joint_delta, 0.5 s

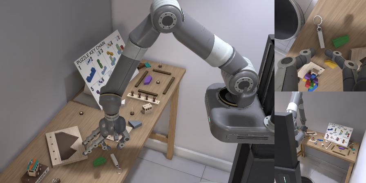R joints -4 43 1 112 -9 29 -14, 554 39 74, 0 0 -100, 98 21 0, 24, tips 0 -25 176, 30 125 157, 0 22 178, -30 125 157. Torso joints 871. Base. Camera 408 1078 1164, 3 -80 -60, -100 -4 0

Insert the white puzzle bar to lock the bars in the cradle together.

R245516347536407437642499t500500500i500500501m500500500r500500500 B500500500
